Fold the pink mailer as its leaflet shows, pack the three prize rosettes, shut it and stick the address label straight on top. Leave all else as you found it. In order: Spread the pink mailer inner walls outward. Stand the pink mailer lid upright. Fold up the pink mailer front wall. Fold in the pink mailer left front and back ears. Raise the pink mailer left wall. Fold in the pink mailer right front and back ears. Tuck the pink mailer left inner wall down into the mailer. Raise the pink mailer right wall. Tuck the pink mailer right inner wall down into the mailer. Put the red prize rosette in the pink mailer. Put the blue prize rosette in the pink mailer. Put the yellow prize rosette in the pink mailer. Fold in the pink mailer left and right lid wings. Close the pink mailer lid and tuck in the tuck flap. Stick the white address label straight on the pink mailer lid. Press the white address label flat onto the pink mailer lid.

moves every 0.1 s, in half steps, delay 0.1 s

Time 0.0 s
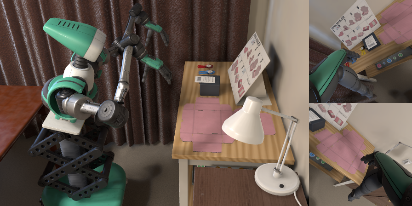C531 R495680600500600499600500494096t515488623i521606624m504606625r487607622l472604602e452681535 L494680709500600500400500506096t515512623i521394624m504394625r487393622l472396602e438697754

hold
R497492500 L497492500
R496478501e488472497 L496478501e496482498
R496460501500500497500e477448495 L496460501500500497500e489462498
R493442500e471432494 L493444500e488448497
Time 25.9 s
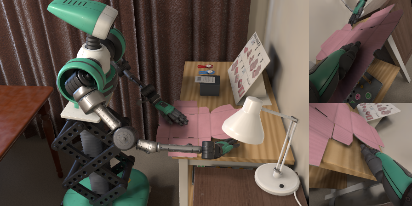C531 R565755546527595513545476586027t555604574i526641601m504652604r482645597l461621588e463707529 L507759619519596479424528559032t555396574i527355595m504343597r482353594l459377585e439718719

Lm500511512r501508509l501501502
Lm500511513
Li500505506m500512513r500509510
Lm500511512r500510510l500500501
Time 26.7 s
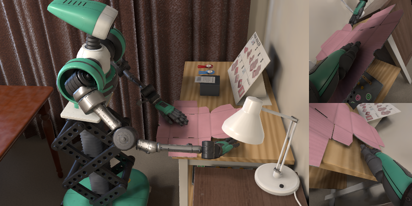C531 R565755547526596514544475586028t555604574i526640602m505653601r482645597l461621588e464706529 L507759619520596478425529559031t555396574i527356596m504344599r482353595l460377586e439718719

R484462526502490520500m501501500
R469456525502488523500 L495532503r501511511
R457454523502484523500i500503496m501501499 Li500506506m500513513r501511511
R451456525500478514500
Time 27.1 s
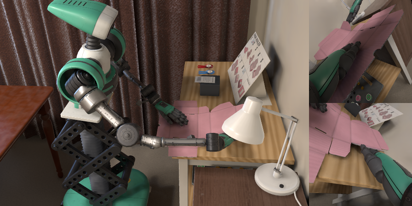C531 R562748552513598517541479589028t555604574i525640602m505655601r482645597l461621588e467703530 L507759619521595478425530559030t555396574i527356597m504345600r482354596l460377586e438718719

R450460530500474507500i503505493m499501499 Lm501514514
R449468539501478502500i505506492e474510481 Lm501515515r501511511
R447476543501486502500i505506491 Lm501516515
R443482541i506505492 Lr501512511
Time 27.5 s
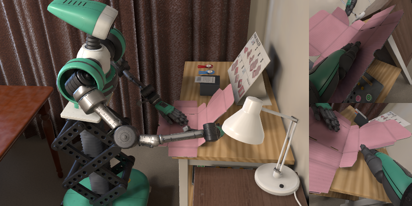C531 R552740557504598518530481594029t555604574i523640602m504655600r482645597l461621588e464704526 L507759619521595478425530559030t555396574i526357597m504345600r482354596l460377586e438718719

R438488534503502500500i506505492 Li501505506m501516515
R435496527504506499500i505504493 Lm501516515r501511511
R433506523508504497500t502500500i504503493l500499500 Lm501517515r502512512
R437514518509502491500i503503493 Li501505505m501517516
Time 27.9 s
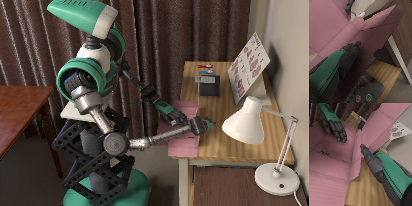C531 R539737565505598520530480593031t556604574i527643598m504656600r482645597l461621588e453709521 L507759619521595478425530559030t555396574i527357597m504346601r482355597l460377586e438718719

R439522514508498487500t499501500 Li501504504
R445530510504494482500i503502495l499504495
R451534508501490477500 Li500504504
R462532505500488476500t499500500i504501499
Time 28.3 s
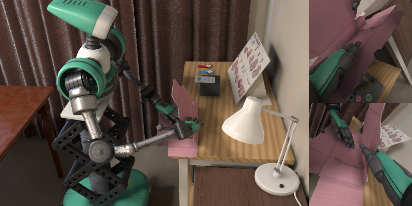C531 R527741568513596525528472592032t557603574i526646591m504656600r482645597l461619590e437715518 L507758619521595478425530559029t555396574i527357597m504346601r482355597l460377586e438718719

R470528502499490478500t499500500i505500501 Lm500517516
R483518500t498501500i505499502 Lm500518516r501511511
R496508498498496497500i505498503
R513492498499500508500i507498504 Lm500518517
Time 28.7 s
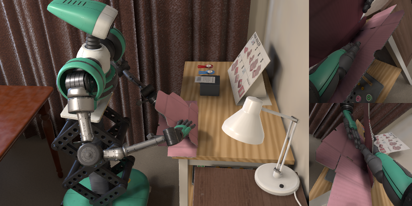C531 R521746569524593527520468593033t556604574i525648589m504656600r482645597l461620588e427717517 L507758619521595478425530559029t555396574i527357597m505346601r483355597l460377586e438718719

R528480497497504517500i507497504
R546468496497506524500t499500500i507497504 Li500503504
R557466494497508527500i504497504
R561472493495506523500t498500500i501497505 Li500503504
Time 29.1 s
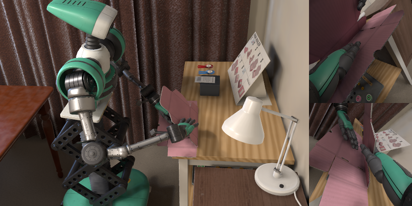C531 R525742568516595526526470592032t556604574i530646592m504656600r482645597l461620588e434715517 L507758619521595478425530559029t555396574i527357597m504346601r482355597l460377586e438718719

R559480490492502516500i501497504 Li500503503
R552490487490498507500t498501500i500497504
R547496486492496503500t499501500i500497504 Lm500519517
R541502485496496501500i499497504
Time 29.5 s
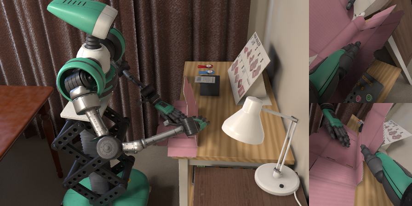C531 R535737566505597522531477592031t554604574i532644596m504656600r482645597l461621588e449711520 L507758619521595478425530559029t555396574i527357597m504346601r482355597l460377586e438718719

R538506485497496500500t499500500i499498503
R537510483497496500500i496500500 Lm500520517
R536510484i496502498
R533508484500498500500t498501501i497502497
